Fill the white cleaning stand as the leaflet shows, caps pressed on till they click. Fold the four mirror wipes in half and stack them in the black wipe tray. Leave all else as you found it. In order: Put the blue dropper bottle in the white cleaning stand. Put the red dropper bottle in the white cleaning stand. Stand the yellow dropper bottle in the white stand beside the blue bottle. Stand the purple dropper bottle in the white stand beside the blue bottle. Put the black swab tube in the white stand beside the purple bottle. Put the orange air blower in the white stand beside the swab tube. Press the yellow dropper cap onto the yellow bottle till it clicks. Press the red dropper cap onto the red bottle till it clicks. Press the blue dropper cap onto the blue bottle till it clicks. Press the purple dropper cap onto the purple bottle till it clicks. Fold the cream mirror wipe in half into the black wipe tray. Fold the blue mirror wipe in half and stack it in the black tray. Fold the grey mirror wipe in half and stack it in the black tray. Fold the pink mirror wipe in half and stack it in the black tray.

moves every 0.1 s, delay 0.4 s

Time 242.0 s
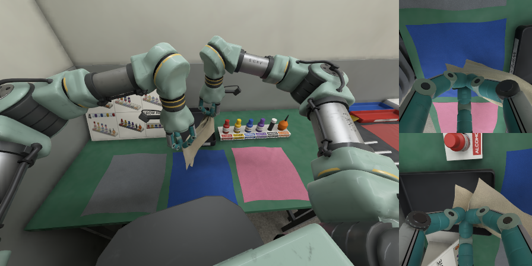C544 R512584366501598521446518418000t500491644i505504642m494504642e579539334 L483584322502600501453500589000t500507646i507499644m493494645e416537299 E483543

R510501466496515500500 L491501486500515503500
R509501466496516500500 L492501486499515503500
R508501465497516499500 L493502486499516503500
R508502465497516499500 L494502487499515503500
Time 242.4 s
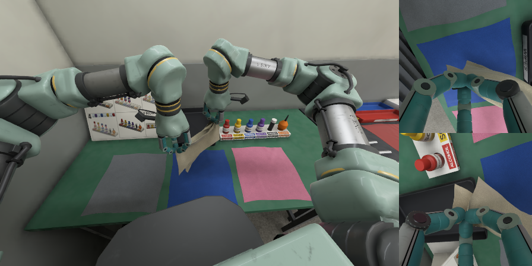C544 R517585355504598518431516430000t500491644i505504642m494504642e582540333 L480585318499600500472500596000t500507646i507499644m493494645e414535297 E483543

R508502464497515499500m522487482 L494502488499515503500
R508502464497515499500 L495502488499515503500
R507502463498515499500 L496502488499516503500e500500500
R507502463498516499500 L496502488498515503500
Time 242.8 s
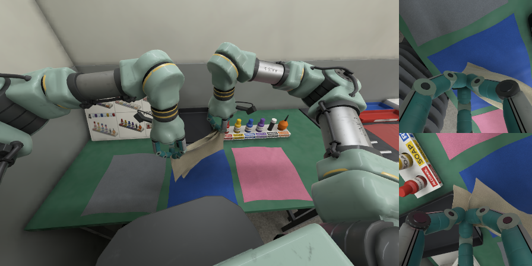C544 R520586343507599513418513444000t500491644i505504642m494504642e585541332 L477586313495600500491500600000t500507646i507499644m493494645e412533296 E483543

R506503463498516499500 L497503488498515503500
R505502465497515499500 L497503489498514503500
R505503467497513499500e494507502 L498503490498514503500
R504502471498511499500 L499502491499512502500
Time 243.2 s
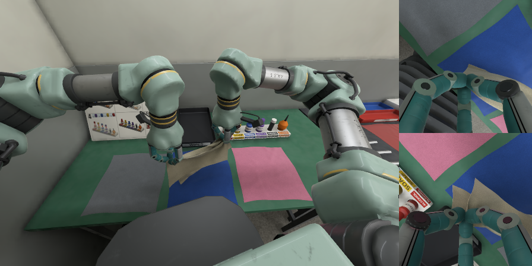C544 R523587330510599509409513460000t500491644i505504642m494504642e585544332 L476587309491600500510501600000t500507646i507499644m493494645e412532296 E483543

R503502475499510499500 L500501492499510501500
R501501481499508499500 L500500494499507501500
R500500486499505499500 L500500496499505501500
R500499492499503499500
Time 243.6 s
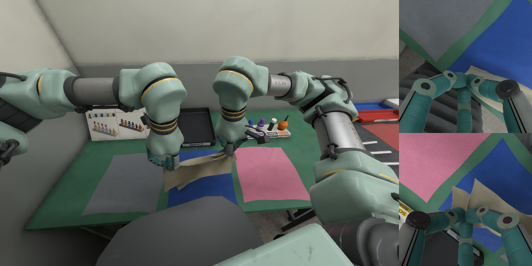C544 R526588319512599504404513476000t500491644i505504642m494504642e584547333 L475589306487599499527504596000t500507646i507499644m493494645e413531296 E483543

hold
L499499498
hold
hold
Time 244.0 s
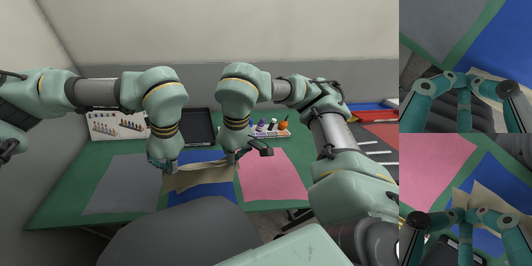C544 R527589312514599502402514485000t500491644i505504642m494504642e582548334 L475589304486599499535506593000t500507646i507499644m493494645e414530296 E483543

hold
hold
R499499499
R499500499
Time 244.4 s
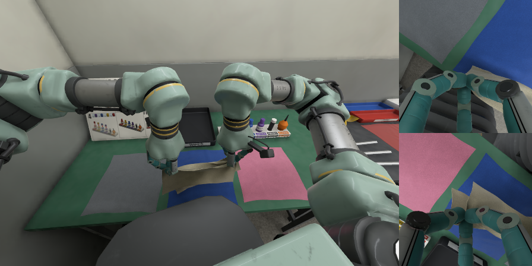C544 R527589312514599501402514486000t500491644i505504642m494504642e581548334 L475589304486599499536506593000t500507646i507499644m493494645e414530296 E483543

hold
hold
hold
hold
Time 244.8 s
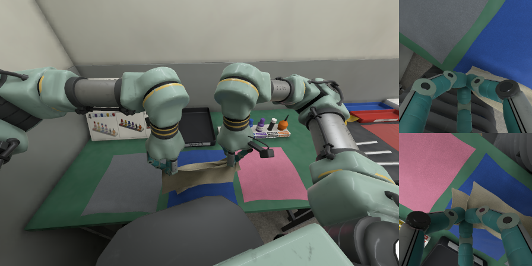C544 R527589312514599501402514486000t500491644i505504642m494504642e581548334 L475589304486599499536506593000t500507646i507499644m493494645e414530296 E483543

R499500499 L500501500
R499503499 L500503501500501500500
R500506500500501500500 L500507502
R500509501501502500500 L500510504500502500500
R500512503 L500513506500502500500
R499515504501502500500 L500515508500502500500
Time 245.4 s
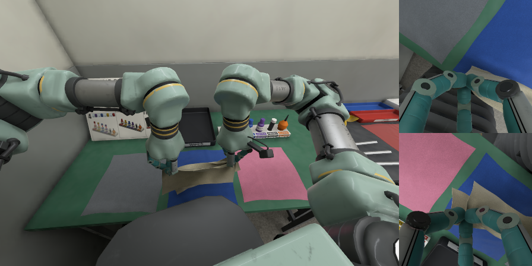C544 R527590312514599501402514486000t500491644i505504642m494504642e581549334 L475590305486599499536506593000t500507646i507499644m493494645e414531297 E483543

R499517506500502500500 L500516510500502500500
R500517509 L500517511
R500516512 L500516513
R500515514 L499516514
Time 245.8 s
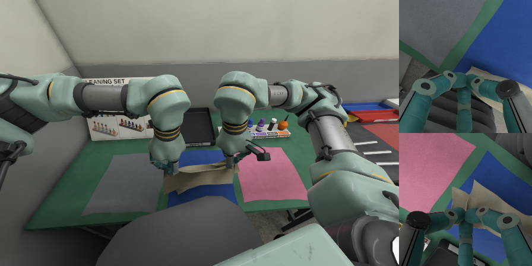C544 R527594314514599502402514488000t500491644i505504642m494504642e582552334 L475594307486599499538506592000t500507646i507499644m493494645e414533298 E483543

R499515515 L499515516
R499515517 L498515517
R498514518 L499514518
R498513519 L499513519
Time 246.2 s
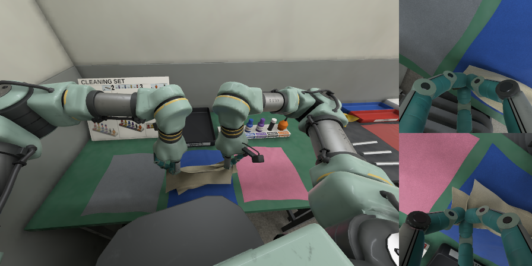C544 R527601318514599501402514489000t500491644i505504642m494504642e585555333 L475600312486599499539507592000t500507646i507499644m493494645e415537299 E483543

R499512520 L499513520
R499512520 L499512520
R499512520 L498512519
R498512519 L498512519
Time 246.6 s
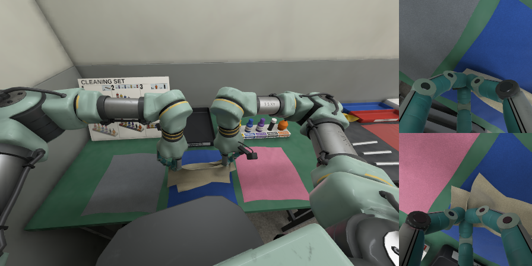C544 R526606324514599501402514489000t500491644i505504642m494504642e586558333 L475606318486599499539507592000t500507646i507499644m493494645e416540300 E483543

R498512519 L498512519501500499500
R498511519 L498512519
R498511519 L498511519
R498510519 L498511520
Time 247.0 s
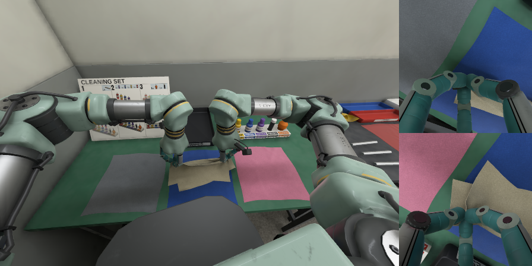C544 R526611332514599501402514489000t500491644i505504642m494504642e587560332 L474611326486599499539507592000t500507646i507499644m493494645e418543301 E483543

R498510519 L498510519
R498509518 L498509518
R498507515 L499507515
R499505512 L499505512
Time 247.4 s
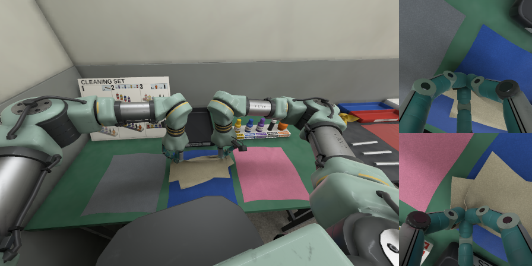C544 R525616339514599501402514489000t500491644i505504642m494504642e587562332 L474615333486599499539506592000t500507646i507499644m493494645e420546302 E483543

R499504509 L499504509
R499502506 L499502506
hold
R499499500
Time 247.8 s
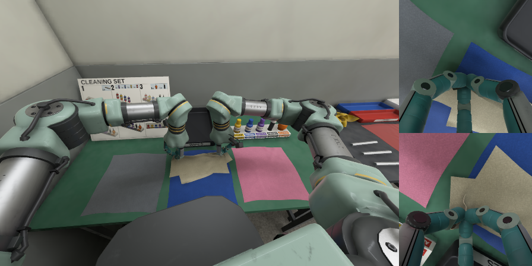C544 R525619345514599501402514489000t500491644i505504642m494504642e586563332 L474619339486599499539506592000t500507646i507499644m493494645e423548303 E483543

L499499499
hold
hold
Rt500517489i481488484m519489485 Lt500492495i490503494m510508493
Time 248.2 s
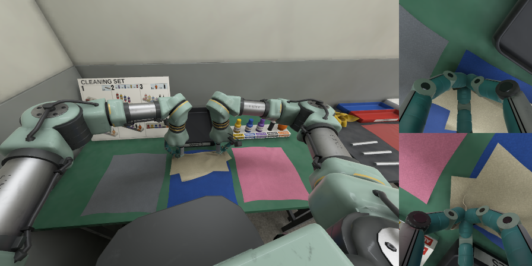C544 R525620347514599501402514489000t500491644i505504642m494504642e585563333 L473620341486599500539506592000t500507646i507499644m493494645e424549303 E483543

Rt500505496i493495494m506496495 Lt500502499i499497499m500503498
Rt500490502i509505503m491505503 Lt500513501i510491502m490497501
Rt500485503i515508504m485508504 Lt500516501i514489503m487494501
Rt500484504i518509505m484509505 Lt500514501i513491503m487493502
Rt500492502i511505503m490505503 Li507495501m493496501
Rt500498500i504502501m497502501 Lt500502500i502498500
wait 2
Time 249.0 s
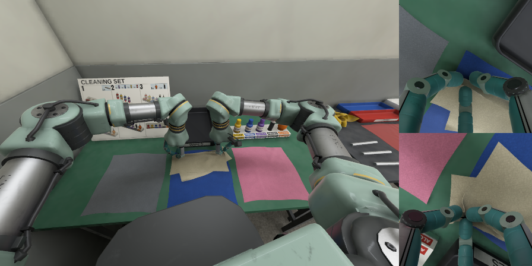C544 R525620347514599501402514489020t500480646i514509645m485509645e585563333 L473620341486599500539506592022t500520646i517491646m484491646e423549303 E483543

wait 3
R500496499t500492500i507504500m492504500 L500496499t500509500i508496500m492496500
R500492499t500483500i514509500m485508500 L499492499t500517500i515492500m485491500
R501488499t500480500i518510500m482510500 L499488498t500520500i518490500m482490500
R501485499 L498485498
R501486499m491505500 L497487498m493496500
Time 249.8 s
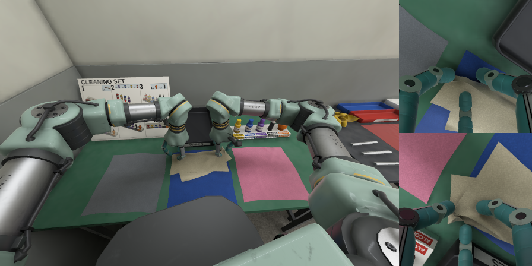C544 R525620347514599501402514489036t500474646i522513647m478513647e585563333 L473620341486599500539506592035t500526646i522487646m478487647e423549303 E483543

R501489499m497502500 L497489498
R502494496500501500500i501501500 L496494496500501500500
R503496494 L496496494
R504498490 L495498491
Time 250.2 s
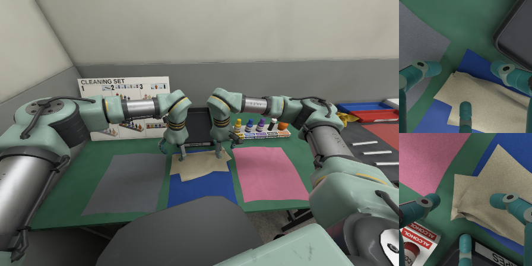C544 R525616347514599501402514489074t500455646i539522647m461522647e586560333 L473615341486599500539506592074t500545646i539478646m461478647e423546302 E483543

R504498487501501500500 L495498488500501500500
R504498483 L494498485
R504498481500502500500 L494499483499502500500
R504499480 L493499483
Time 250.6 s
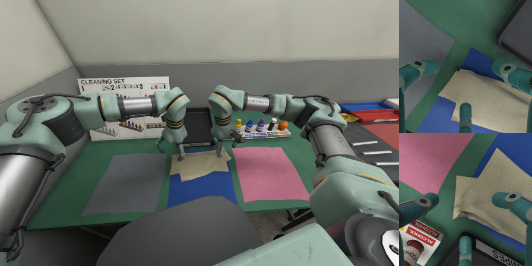C544 R526614346514599501402514490076t500454646i540523647m460523647e587560332 L472614340486599500540506592075t500546646i539477646m460477647e421545302 E483543

R504499481500501500500 L494499483e489506497
R504499485 L495499486e492505498
R503498489500501500500 L497499489
R501499493 L498499494500501500500
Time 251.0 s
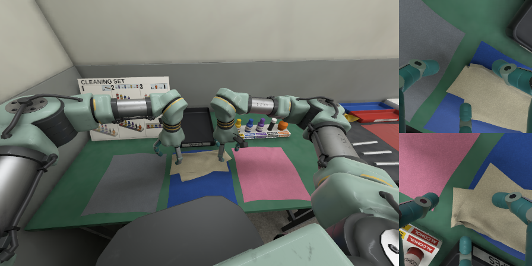C544 R528614340514599502401514492076t500454646i540523647m460523647e589561331 L470614335486599499541506591075t500546646i539477646m460477647e417544301 E483543

hold
hold
hold
R499499499 L499500499
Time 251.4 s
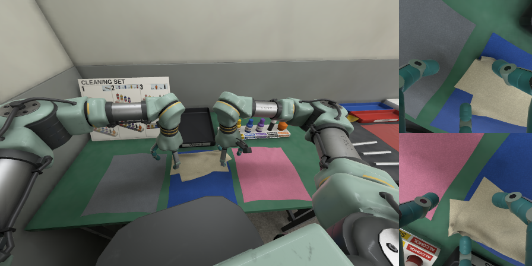C544 R529615336514599502401514493076t500454646i540523647m460523647e591562330 L469614331486599499542507591075t500546646i539477646m460477647e415546300 E483543

R499501499 L499502499
R500504498501500500500 L499504499501500500500
R500506498 L499506499
R500507498502500500500 L499508498501500500500
R500508499502500500500 L500510498501500500500
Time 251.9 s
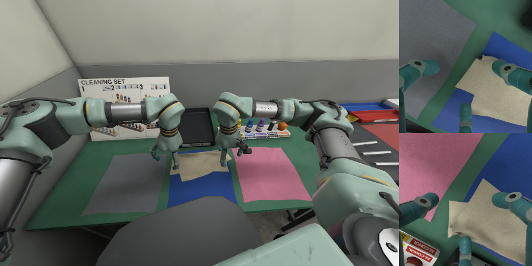C544 R529615336514599501401514493076t500454646i540523647m460523647e591562330 L469615331486599499542507590075t500546646i539477646m460477647e415546300 E483543

R500508499502500500500 L499511499
R500508499 L499510499502500500500
R499508498502501500500 L499509499
R500507498 L499507499
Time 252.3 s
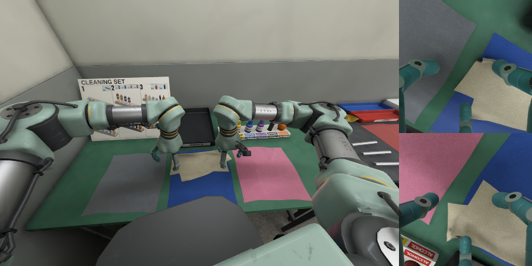C544 R529618335514599503401514493076t500454646i540523647m460523647e591564330 L468618331486599500542506590075t500546646i539477646m460477647e414548300 E483543

R499505498 L499505499
R500503499 L500503499501501500500
L500502499
hold
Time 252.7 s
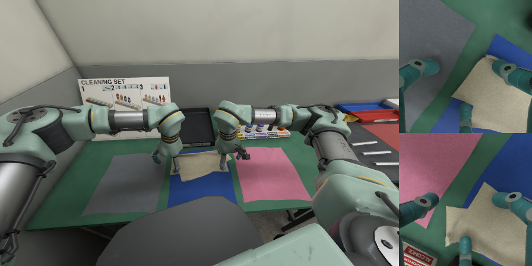C544 R529621335514599505401514494076t500454646i540523647m460523647e591566330 L468622331486599502542504590075t500546646i539477646m460477647e414550300 E483543

hold
hold
hold
R499499499 Lt500498500i497501500m503501500
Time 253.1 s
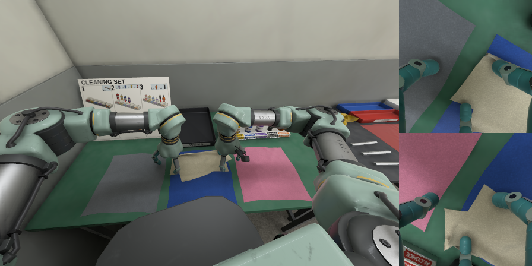C544 R530622335514599505401514494076t500454646i540523647m460523647e591566329 L468623331486599503543504590075t500546646i539477646m460477647e414551300 E483543

R499500499 L500500500t500492499i490506498m511506498
L500501501t500497500i497502500m504502500
R499501499 L500501501t500491499i489507498m511507498
L500500500t500502501i504498501m496498501
Lt500503501
L500499499
R500498499
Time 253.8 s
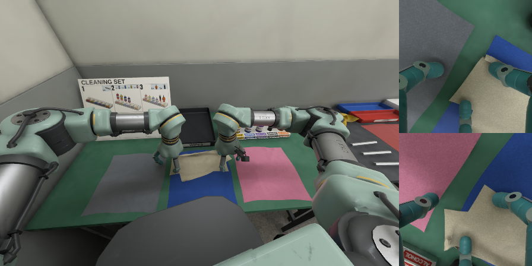C544 R530623336514599505401514494076t500454646i540523647m460523647e591567330 L469623332486599503543504590063t500541646i534481646m467481646e415552300 E483543

Lm497498500
hold
Lm497498500
hold
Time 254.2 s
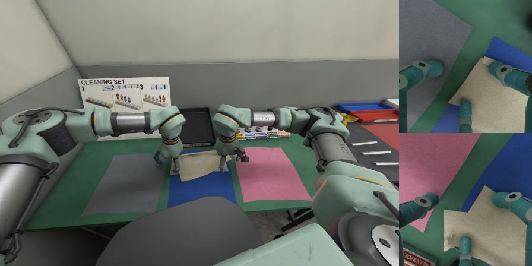C544 R529623336514599505401514494076t500454646i540523647m460523647e591567329 L469624332486599503543504590068t500542647i537479646m465480647e415552300 E483543

hold
R499499499 L499500499
R499500499500501500500 L499500499499501500500
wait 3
R499499499t500504500i496498500m504498500 L500500499t500495500i496502500m503501501
R498499499t500512500i489494500m510494500 L501500499t500488499i490506500m510505500
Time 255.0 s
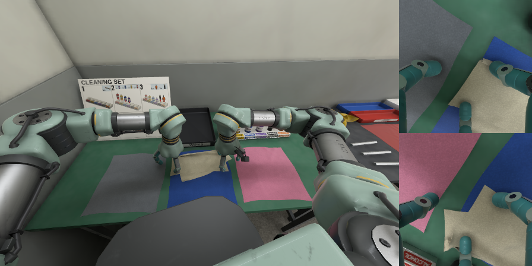C544 R530623336514599505401514494076t500454646i540523647m460523647e591567329 L469624332486599502544504590069t500542647i537479646m463479646e415552300 E483543

Rt500512500m510494500 Lt500488500i490506500m510506500
R497500499t500512500i489494500m511494500 L501501499t500488500i490506500m510506500
Rt500512500i489494500m511494500 L501500499t500490500i490506500m510506500
R497499499t500511500i490494500m510494500 L501500499t500495500i496502500m509505500
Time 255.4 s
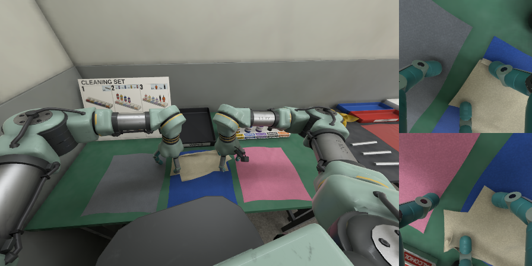C544 R529623336513599505401514495068t500459647i537521647m464521647e591567330 L469624332486599501544505590062t500537647i534481646m465479647e415552300 E483543

R498499499t500507498i490495497m509495497 L501500499t500496500i496502500m504503500
R497499499t500502500i497498500m503498500 L501500499t500499500i499500500
Rt500506498i492495497m508495497 L501500499t500490496i488507495m510506495
R497499498t500513495i484491492m516491492 L502500499t500483492i478512489m520512489
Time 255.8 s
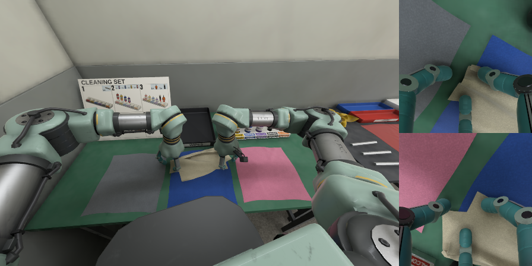C544 R529623336514599505401514495038t500474647i524514647m476514647e590567330 L469624332486599502544505590036t500524647i522487647m477486647e416552301 E483543

Rt500502500i497498499m503498499 Lt500483492i479512488m520512489
R497499498t500495502i506504503m494503503 L502499499t500492497i490506495m510506495
Rt500492504 Lt500500501i499500501m501500501
R497499499 L501499498t500502503i503498503m498498503
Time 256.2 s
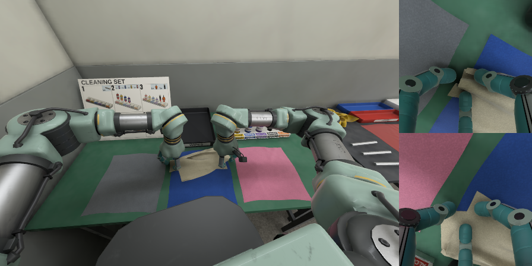C544 R528624336514599505401514495016t500483644i513508644m487508643e590567330 L470624332486599502544505590013t500515643i512493642m487493642e416552301 E483543

R497499499 L501499499t500503503i504497503m497497503
R497499499 Li504497503m496497503
L501499499t500502502i503498503
Lt500502501i503498502m497498502
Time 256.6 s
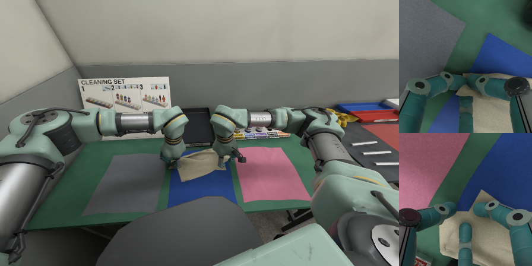C544 R527624335514599505401514495027t500478647i518511646m482510646e589568330 L471624332486599502544505590004t500511642i507496641m491495641e417552301 E483543

Lt500502502
Li502499501
Lt500502501m498499501
Lt500501500i498501500m501501500
R499497499 L500500499t500492496i488507494m511507494
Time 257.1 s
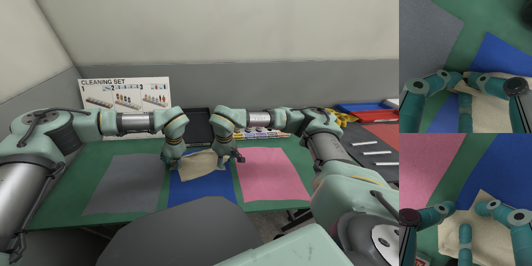C544 R527624335514599505401514495028t500478647i519511646m481511646e588568331 L471624332486599502544505590013t500513645i513493645m486492645e417552301 E483543

R499495499 L500500499499499500500t500484491i478513485m522513486
R499494499 L501500498t500479487i474515479m526515480
R500494499 L501499498i478513482
hold
R500497498
hold
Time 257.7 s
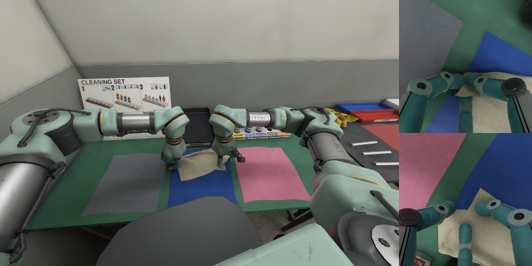C544 R526623336514599505401514495028t500478647i519511646m481511646e588567331 L471625332486599501543505590001t500508643i506496642m492495642e418553301 E483543

hold
hold
R499498500499499500500t500492499i507504500m493504500 L500499499
R499498501t500484499i515508500m485509500
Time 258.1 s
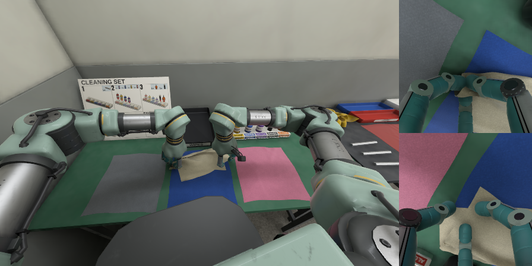C544 R527622335514599505401514495028t500478647i519511646m481511646e588567331 L472625332486599501543506590000t500508643i505496642m492495642e418553301 E483543

Rt500478500i520511500m480512500
R500498501499500500500m485509500
R500498501 L500499498
R500498502i503502500
hold
